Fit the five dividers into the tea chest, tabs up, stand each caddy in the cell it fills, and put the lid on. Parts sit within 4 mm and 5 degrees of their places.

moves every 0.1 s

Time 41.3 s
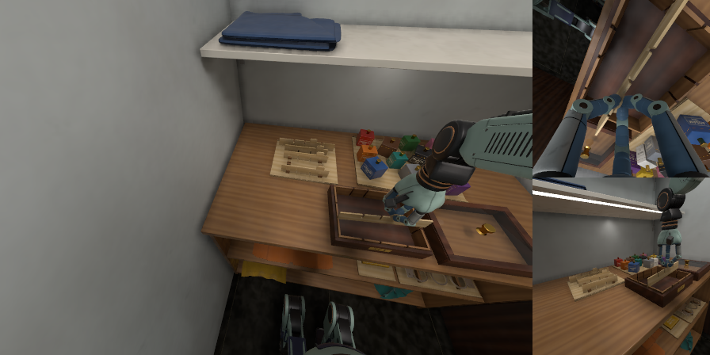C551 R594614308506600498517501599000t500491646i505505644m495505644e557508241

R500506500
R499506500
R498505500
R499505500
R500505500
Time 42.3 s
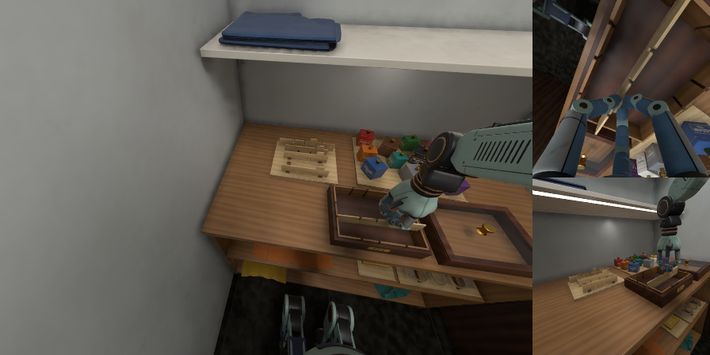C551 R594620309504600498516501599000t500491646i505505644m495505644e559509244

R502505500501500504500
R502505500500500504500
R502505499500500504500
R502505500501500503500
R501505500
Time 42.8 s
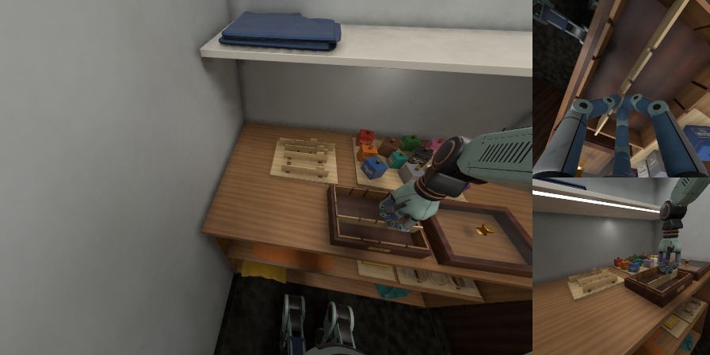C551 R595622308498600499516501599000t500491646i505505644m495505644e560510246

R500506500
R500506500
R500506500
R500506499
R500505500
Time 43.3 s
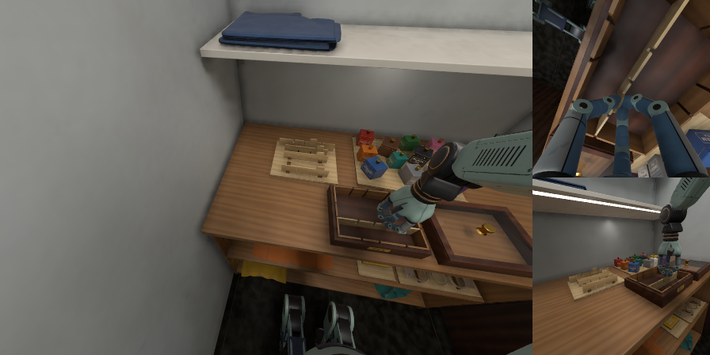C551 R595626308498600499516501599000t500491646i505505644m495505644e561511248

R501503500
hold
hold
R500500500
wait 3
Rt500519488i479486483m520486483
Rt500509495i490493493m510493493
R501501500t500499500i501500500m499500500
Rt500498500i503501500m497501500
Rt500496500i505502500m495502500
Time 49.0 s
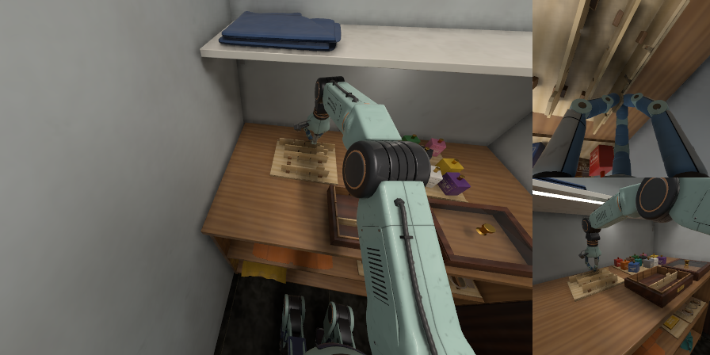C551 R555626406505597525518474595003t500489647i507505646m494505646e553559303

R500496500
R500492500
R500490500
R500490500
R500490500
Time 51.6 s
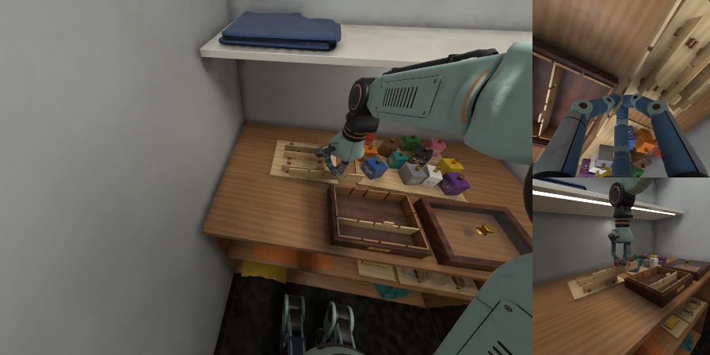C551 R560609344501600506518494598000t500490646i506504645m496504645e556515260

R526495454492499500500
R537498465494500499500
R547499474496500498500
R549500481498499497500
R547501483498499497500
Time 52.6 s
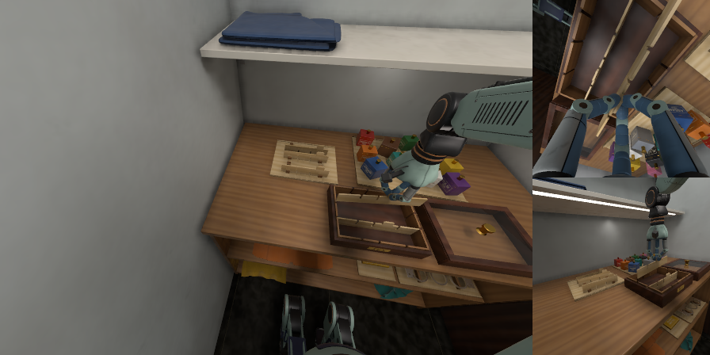C551 R595608322505600498517501599000t500490646i506504645m496504645e560511249

R504501499500500499500
hold
hold
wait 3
R500501500499501500500
R501502500499504499500
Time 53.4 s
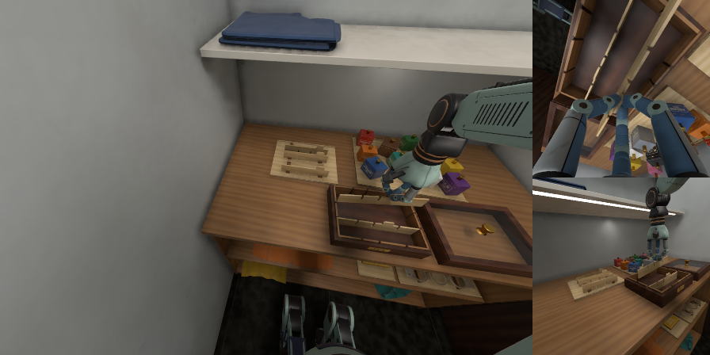C551 R596609322506600498517501598000t500490646i506504645m496504645e560511250

R501504500499504499500
R500505500499502500500
R500506500
R500506500
R500505500
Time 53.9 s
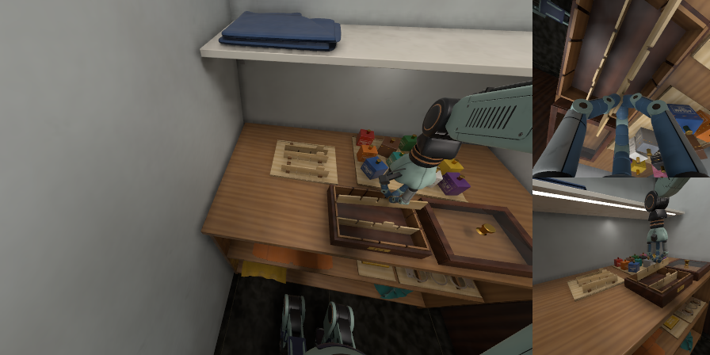C551 R596611322507600496521502598000t500490646i506504645m496504645e561512251

R500505500
R500506500
R500506500
R500506500
R500506500
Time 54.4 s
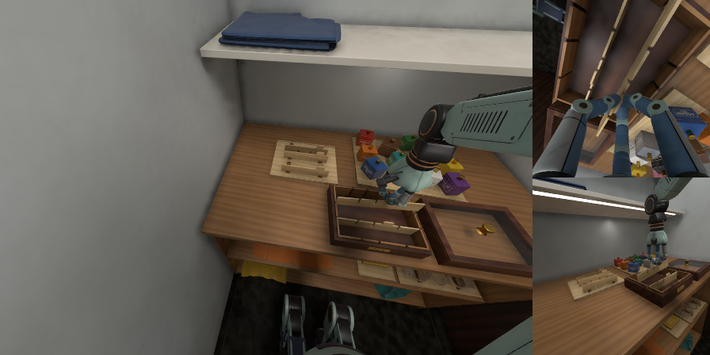C551 R596614322507600496521502598000t500490646i506504645m496504645e561512252

R499506500
R498505500
R498505500
R499505500
R500505500
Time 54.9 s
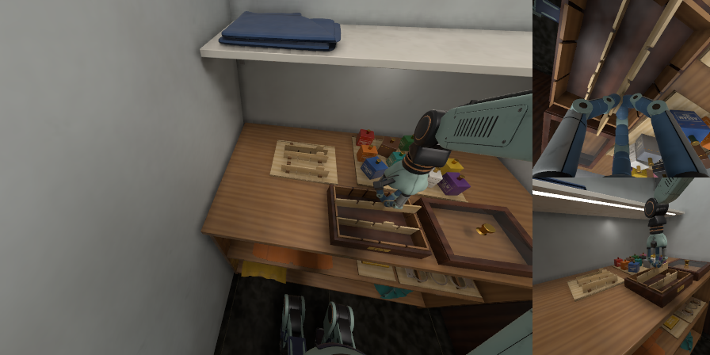C551 R596617322507600496521502598000t500490646i506504645m496504645e562513253

R500506500
R499506500
R500506500501500502500
R500506500501500504500
R501505500501500504500
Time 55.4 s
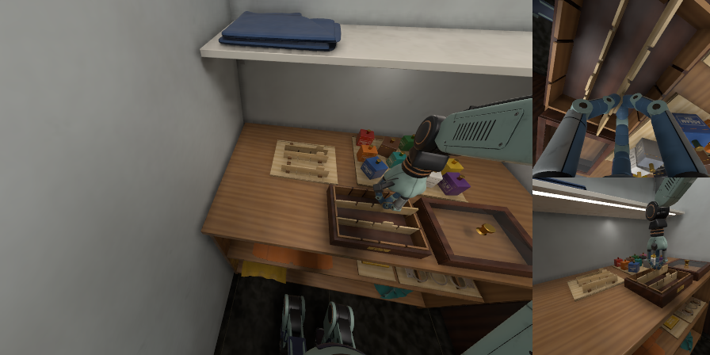C551 R596620322504600497521502598000t500490646i506504645m496504645e563513255

R502505500500500504500
R502505499500500504500
R502505500501500503500
R501505500
R500505500500500501500
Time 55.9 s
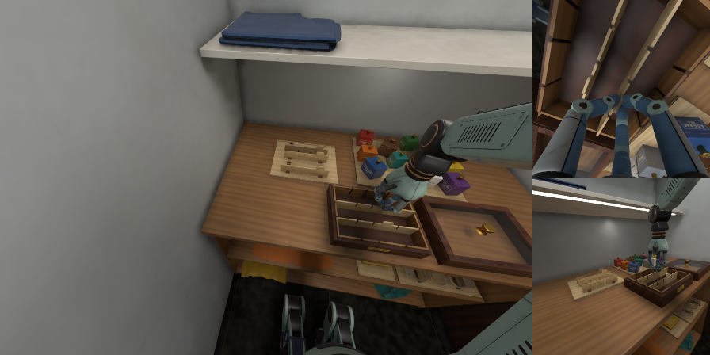C551 R597623322498600498521502598000t500490646i506504645m496504645e564514256

R500506500
R500506500
R500506500
R500505500
R500504500
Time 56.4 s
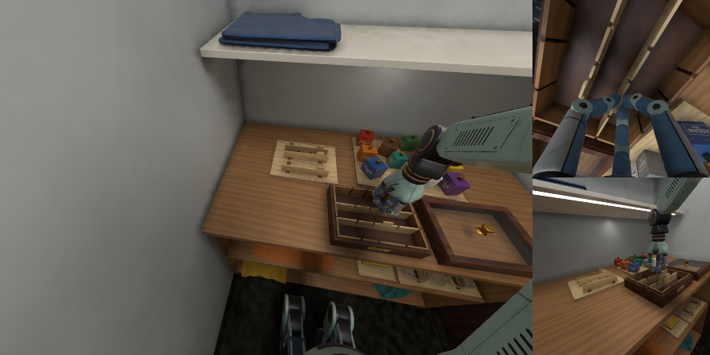C551 R597626322498600498521502598000t500490646i506504645m496504645e565515258

hold
hold
R500500500
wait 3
Rt500514492i484491489m515490489
Rt500502499i497498499m503498499
Rt500498500i502501500m498501500
Rt500497500i504502500m496502500
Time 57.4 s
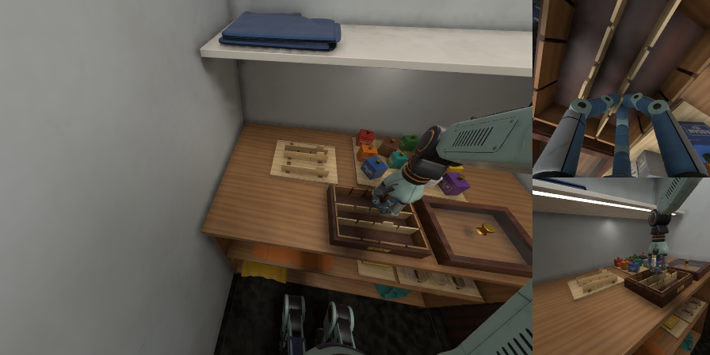C551 R597626322498600498521502598004t500488647i508505646m494505646e565515258

Rt500493500i507504500m491504500
Rt500491500i508504501m489504501
Rt500494500i507503501
Rt500498500i505502501
R500497500i502501500
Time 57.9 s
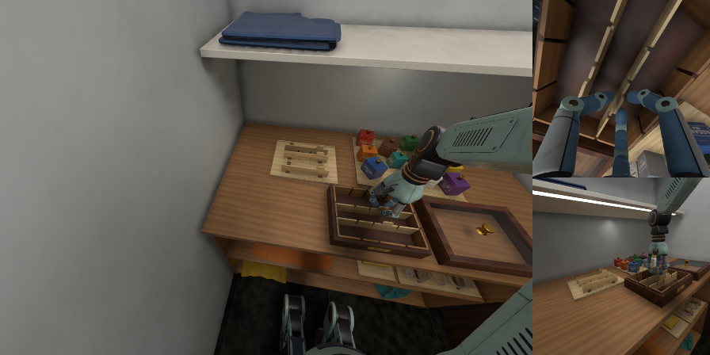C551 R597626322498600498521502598023t500480647i517509646m483510646e565515258

R500488501i501501500
R495482505
R486484514
R476490524
R469496532500500499500
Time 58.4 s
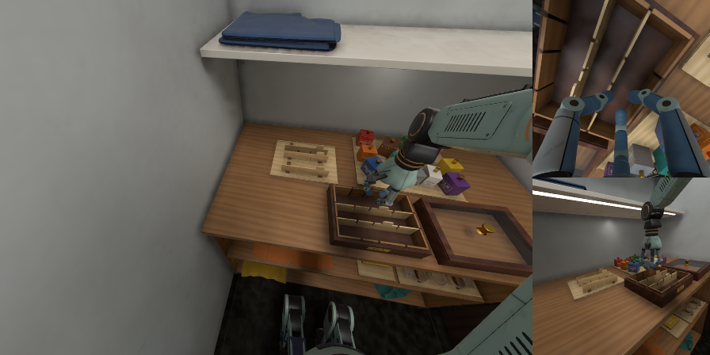C551 R589620329498600498521502598024t500480647i517510646m483510647e563515258

R465499536501499499500
R463500537
R464500537
R464500537
R464500537501499500500
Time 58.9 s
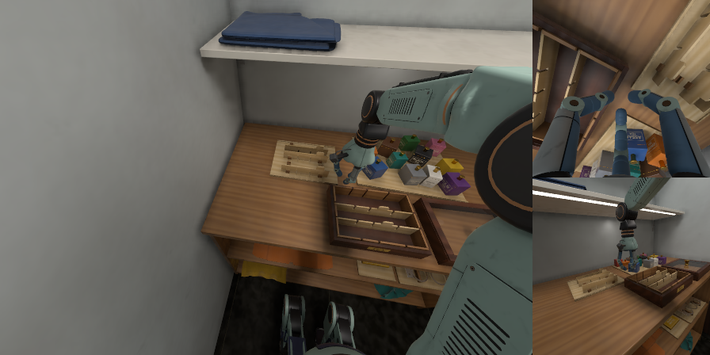C551 R570619350500600498520502598024t500480647i517510646m483510647e560521270

R466501535
R470501531
R475500525501500500500
R480501520
R487502514
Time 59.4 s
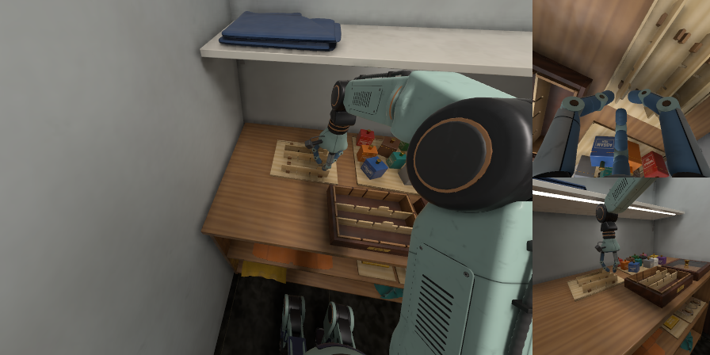C551 R556620364500600499519501598024t500480647i517510646m483510647e556530281

R492503508
hold
hold
hold
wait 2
R500503500t500505500i496498500m504498500
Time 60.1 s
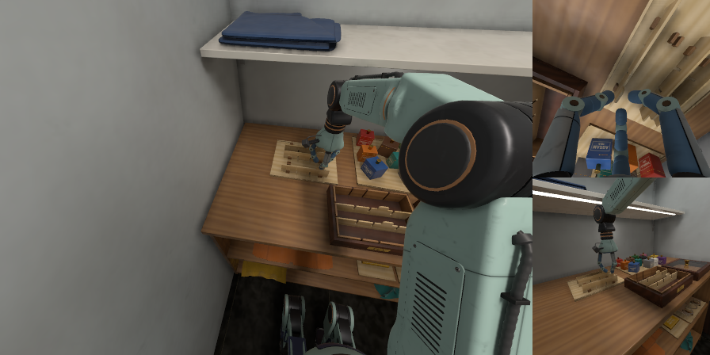C551 R555621365500600500519500598024t500480647i517510646m483510647e555531282

R500507500
R500510501t500505500i496498500m504498500
R500511501t500505500i496498500m504498500
R500510500t500505500i496498500m504498500
R500507500t500505500i496497500m504497500
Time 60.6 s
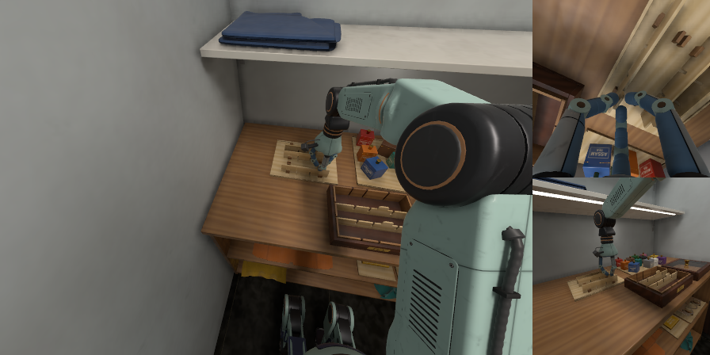C551 R555625366500600499519501598012t500487647i512507647m488507647e555532284

Rt500505500i496497500m505497500
Rt500500499i496497500m500499500
Rt500500499i495497499
R500499500i495496499m499500499
R500491500501499500500t500506498i495496497m506496497
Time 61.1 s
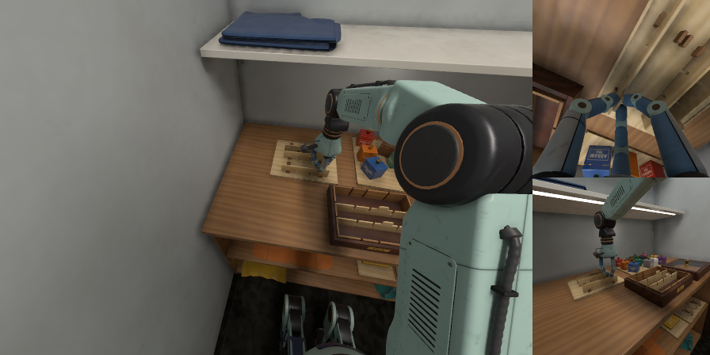C551 R555626366500600499519501598006t500488647i507505647m490506647e555532284

R500480499502499500500t500515492i486491489m517490489
R500471499505500499500t500522487i476485480m526485481
R500467498509500498500t500524484i475484477m526484479
R505468494509496498500t500523485i475484478
R511473490506491498500t500523486
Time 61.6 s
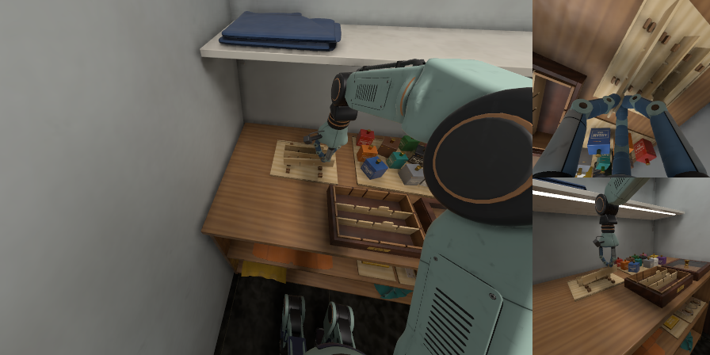C551 R556612365502599511516489598000t500490646i505504645m495504645e555524274

R517484488501486498500t500522486
R520495486497483498500
R520500485496482499500
R521500485496482499500
R521500485496482499500
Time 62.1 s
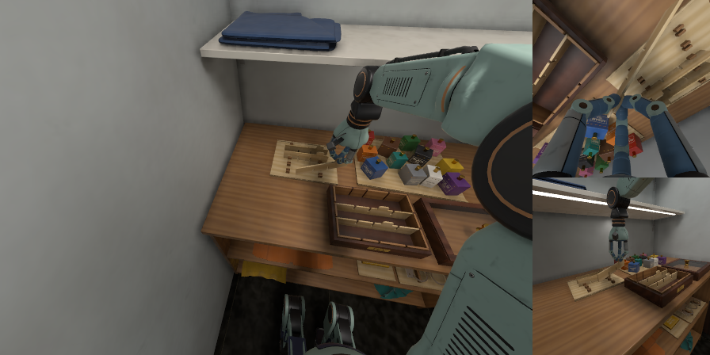C551 R566607357501600509485492599000t500490646i505504645m495504645e558520268

R521500485496482499500
R521500484497482499500
R521500484498481498500
R521500484500481498500
R521500484501482498500
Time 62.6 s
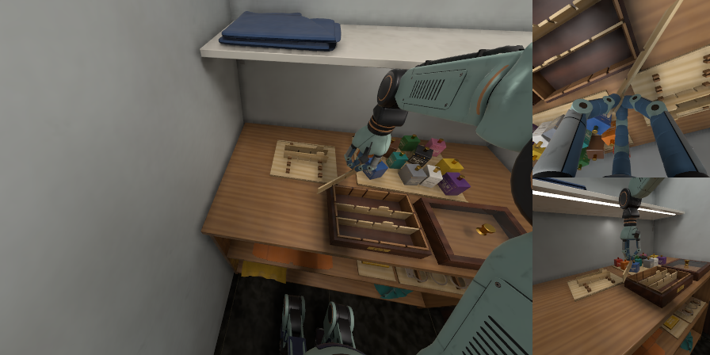C551 R577607348501600505452496588000t500490646i505504645m495504645e560517263

R521500483501482498500
R521500484501482498500
R521500484500482498500
R522500484500482498500
R521500484501482498500
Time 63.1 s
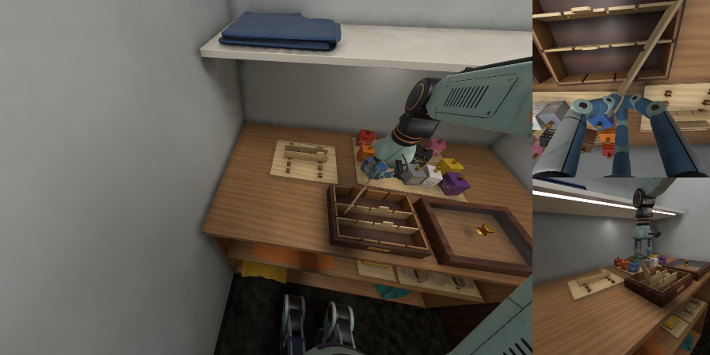C551 R589607339502600508425497567000t500490646i505504645m495504645e562514257

R521500484501481498500
R521500484501481498500
R521500484500482498500
R521499484501483497500
R519500485501484497500
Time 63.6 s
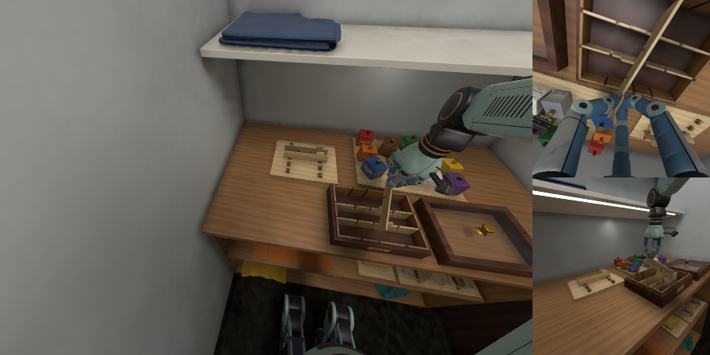C551 R600607330503599511407498538000t500490646i505504645m495504645e562512251

R516500488500486498500
R513501491500488498500
R509501494500492498500i477483479
R505502496500496499500
R502502498500498500500
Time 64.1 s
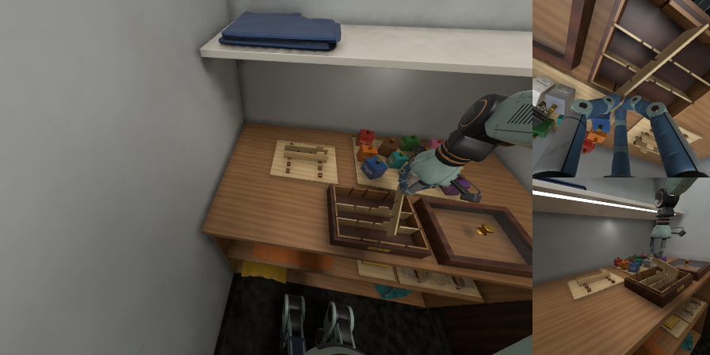C551 R606608326503599512402501520000t500490646i503506645m493503645e563511250

R501501499
hold
hold
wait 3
R500497500
R500494500
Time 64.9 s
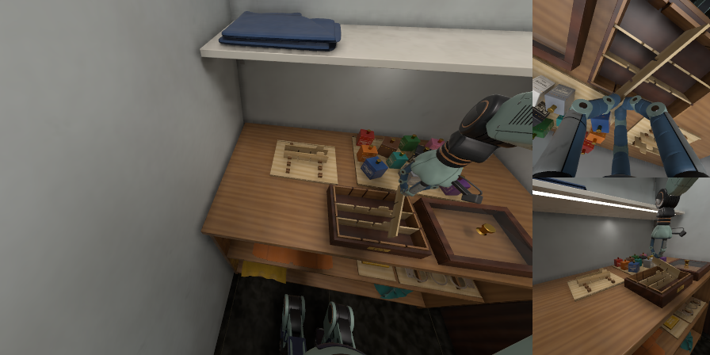C551 R607608325503599512402501519000t500490646i503506645m493503645e563511249

R500495500
R500497500
hold
hold
hold
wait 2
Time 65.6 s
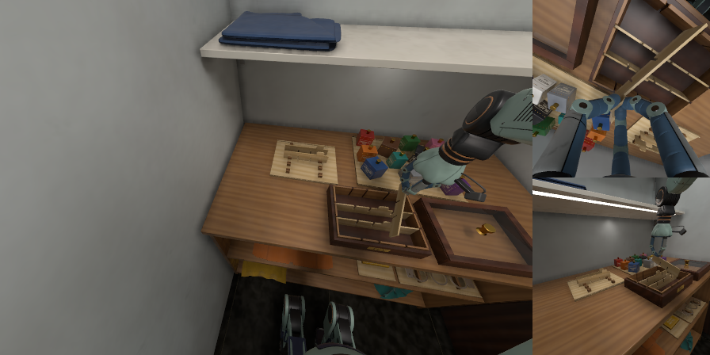C551 R607606325503599512402501519000t500490646i503506645m493503645e562511249

R500500500499497499500
R500499500498493499500
R500499500497491499500
R501499500496490499500
R500499500495488498500
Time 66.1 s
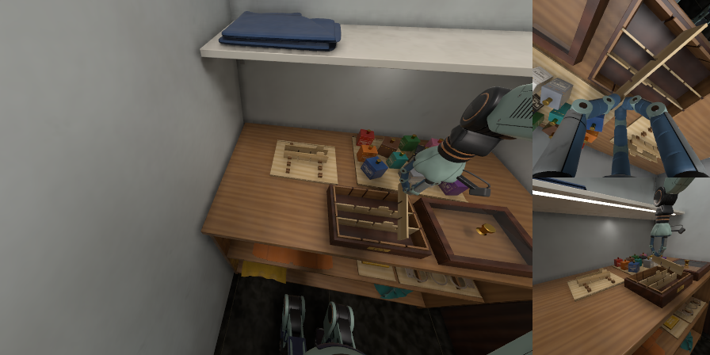C551 R607606325503600507400503504000t500490646i503506645m493503645e563512250

R500498500495488498500
R500499499495489499500
R500501500497491500500
R500504500498494500500
R500506500
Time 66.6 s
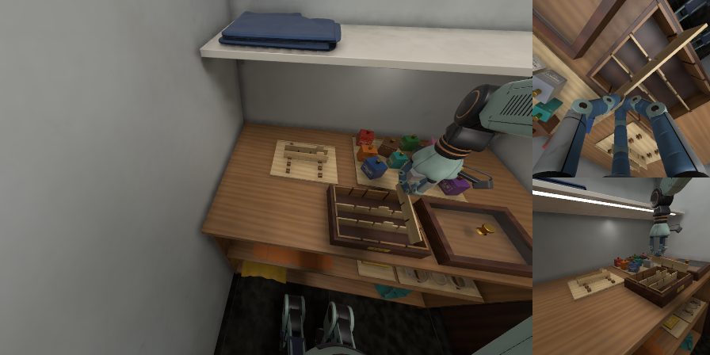C551 R607606325504600501401504488000t500490646i503506645m493503645e564513253

R500505500
hold
R500501500
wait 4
R500501500
R500503501499499500500
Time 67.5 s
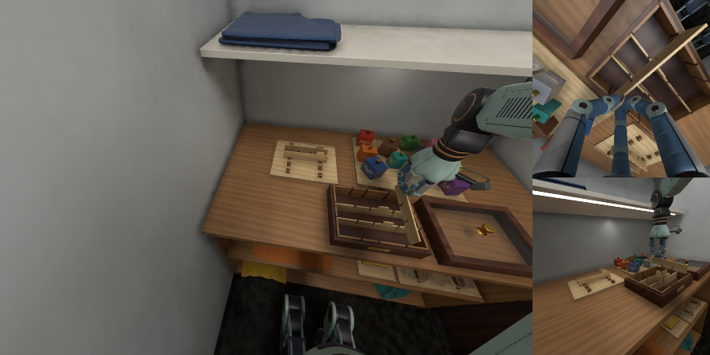C551 R607608325504600501401504488000t500490646i503506645m493503645e564513253

R500505502
R500506502
R500506500
R500505500
R500505500
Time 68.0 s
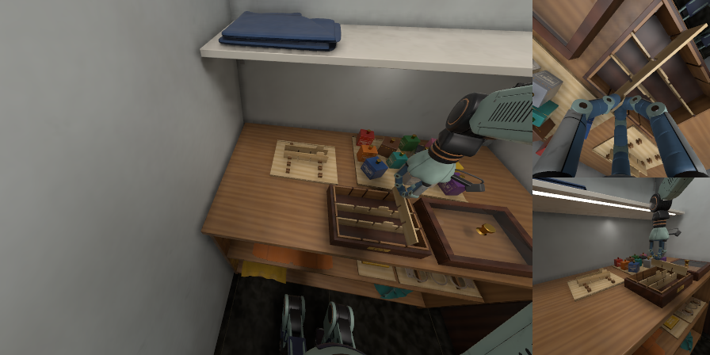C551 R607610325504600500401504487000t500490646i503506645m493503645e565514255

R500506500
R500506500
R500505500
R500505500
R500506500
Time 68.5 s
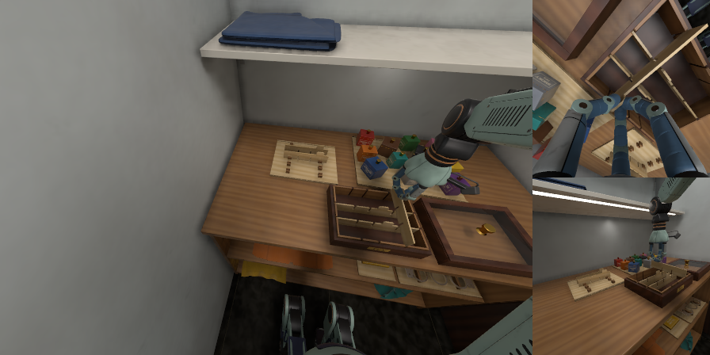C551 R607613325504600500401504487000t500490646i503506645m493503645e565514256

R500506500
R500506499
R500505498
R500505499
R500505500
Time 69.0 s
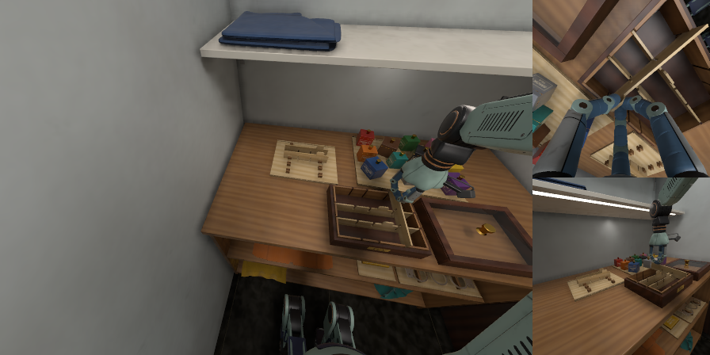C551 R607616325504600500401504487000t500490646i503506645m493503645e566515257

R500505500
R500505500
R500506500498500500500
R500506500497500500500
R500506501496500501500
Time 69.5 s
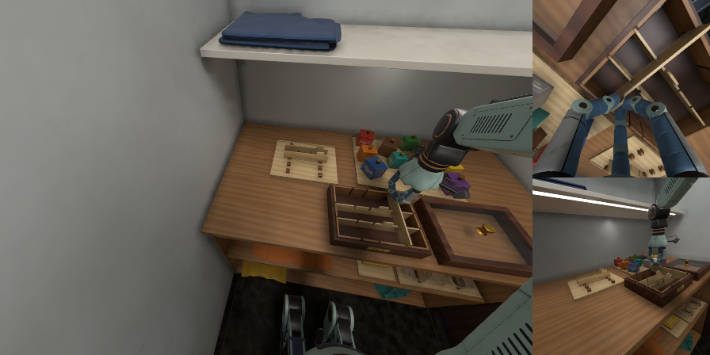C551 R607619326504600498401504487000t500490646i502506645m493503645e567516259

R500506501495501501500
R500506501495501501500
R500505502496500500500
R500505502497500500500
R500505501
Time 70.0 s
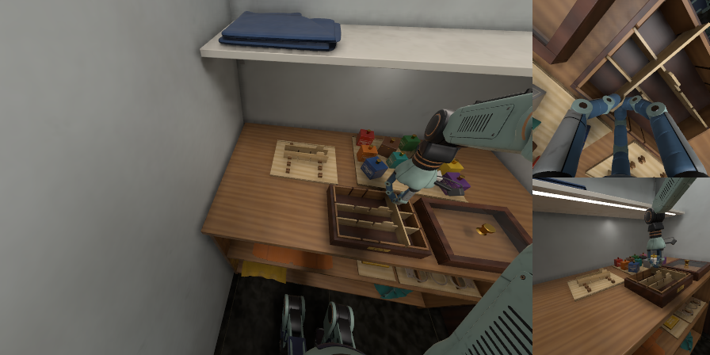C551 R607622327503600491401502487000t500490646i503506645m493503645e569519264

R500506500
R500508499
R500506500
R500505500
R500505500
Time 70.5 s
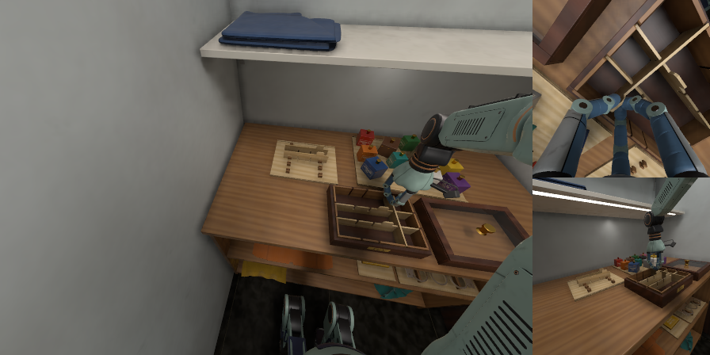C551 R607625327503599490401501487000t500490646i503506645m493503645e570520265

R500505500
R500504500
hold
hold
R500500500
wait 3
Rt500518489i482486484m521489484
Rt500507497i492494495m509495495
